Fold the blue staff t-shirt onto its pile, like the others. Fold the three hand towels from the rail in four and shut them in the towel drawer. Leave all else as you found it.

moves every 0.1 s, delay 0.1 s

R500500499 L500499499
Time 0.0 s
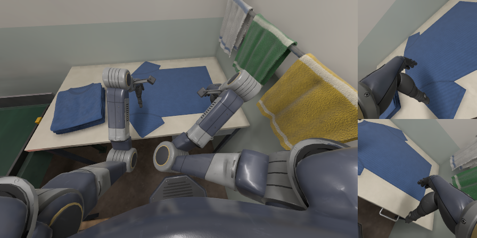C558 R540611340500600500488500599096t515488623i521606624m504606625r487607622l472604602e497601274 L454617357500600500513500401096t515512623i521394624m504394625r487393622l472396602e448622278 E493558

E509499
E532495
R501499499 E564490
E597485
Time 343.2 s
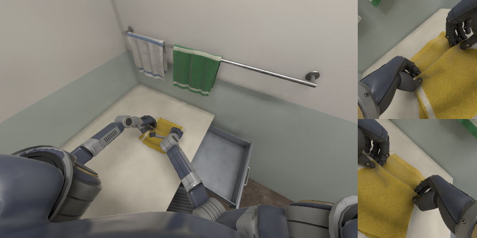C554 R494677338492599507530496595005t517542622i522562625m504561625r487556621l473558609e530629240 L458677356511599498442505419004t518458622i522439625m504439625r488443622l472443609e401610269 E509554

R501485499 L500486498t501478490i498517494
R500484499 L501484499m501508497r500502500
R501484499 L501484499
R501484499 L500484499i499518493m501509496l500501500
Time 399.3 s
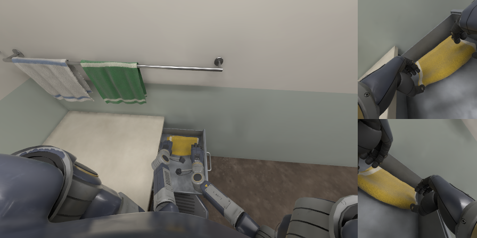C554 R527692321503588547507452588042t515519624i521575625m504575625r488576622l472577610e574631220 L488691323501599514493514401042t515481625i521425625m504425625r488424621l472422610e502610225 E509554

R499469493503500499500i500504500m500504500 L499470493503500500500e517478493
R500477495t500496500 L499478495502500500500l500496500e512484496
R499491497 L499490497r500499500e505493499
Le501499500
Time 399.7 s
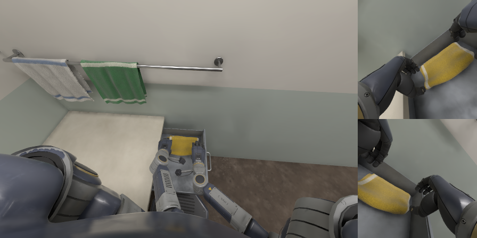C554 R527682319504587550506450586049t515515624i521579625m504579625r487579622l472582610e577629218 L487682321501599517493517402050t515485624i521421625m504420625r488420621l472418609e507603223 E509554

R499500500
hold
hold
R500495499 L499496500e504496502
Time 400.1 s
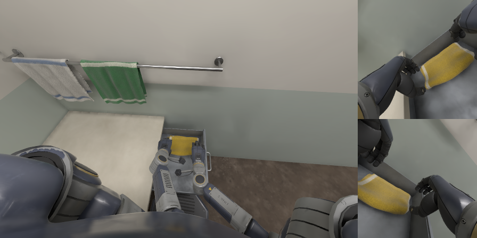C554 R527682319504587550506450586050t515515624i521579625m504579625r487579622l472582610e577629217 L488682321501599517493517402050t515486624i521421625m504420625r488420621l472418609e507603223 E509554

R499490500m500499500 L499490500t500499500m500501500r500501500l500501500e509491505
R499482501 L500482501e517482509
R500474502t500501500i500499500r500499500l500499500 L500474502e519478510
R500469503 L500470503502501499500i500501500e515480507
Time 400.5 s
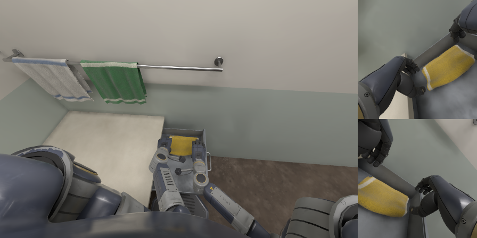C554 R527675320504587550506450586049t515515624i521579625m504578625r487579622l472581610e578629216 L488675322501599517493517402049t515485624i521421625m504421625r488421621l472419609e514596226 E509554

R500468504 L499468503503503499500t500499500e512483506
R501467506500500501500 L497467505505505498500m500501500e507489504
R503467508t500501500m500499500 L496468506507507497500t500499500r500501500l500501500e504495506
R504468510 L495469508507508497500e506497512
